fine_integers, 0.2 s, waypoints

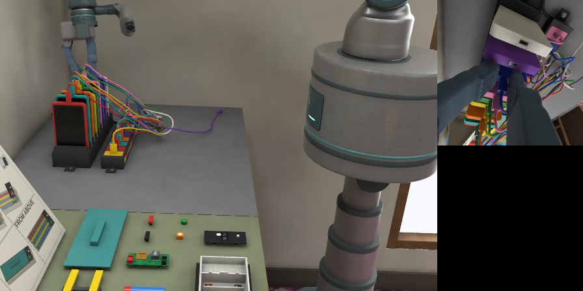R 740 -119 159, -12 29 -95, -99 -10 9, 17. Base. Camera 444 1160 539, -4 -91 -40, -100 2 4
73972,-11853,15940,-21991,20076,4286,1720,0,0,0

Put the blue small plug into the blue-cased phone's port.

73973,-11900,16460,-22000,20076,4318,1720,-1,-2,-2
